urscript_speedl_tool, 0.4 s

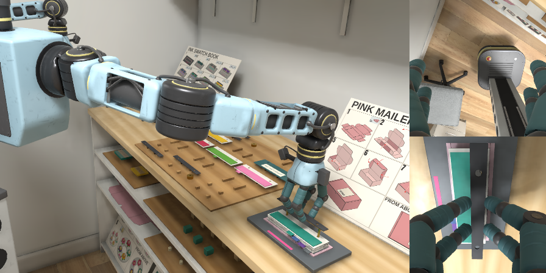R 240 470 759, -1 100 0, 84 1 54, 13, tips 19 -14 131, 19 15 131, -19 14 131, -19 -15 131. L -481 301 1313, 0 100 0, 88 0 -48, 112, tips 19 66 131, 19 -66 131, -19 -66 131, -19 66 131. Base. Camera 538, 1 36 93, 100 -4 0

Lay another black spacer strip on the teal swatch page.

speedl(in_tool([-0.002, 0.006, 0.005, 0.00, 0.00, 0.00]), a=5) # right
rq_move(255) # right
set_thumb([0.000, 0.000, 0.000]) # right
set_index([0.000, 0.000, 0.000]) # right
set_middle([0.000, 0.000, 0.000]) # right
set_ring([0.000, 0.000, 0.000]) # right
speedl(in_tool([0.000, 0.000, 0.000, 0.00, 0.00, 0.00]), a=5) # left
rq_move(0) # left
set_thumb([0.000, 0.000, 0.000]) # left
set_index([0.000, 0.000, 0.000]) # left
set_middle([0.000, 0.000, 0.000]) # left
set_ring([0.000, 0.000, 0.000]) # left
set_base([0.000, 0.000, 0.000])
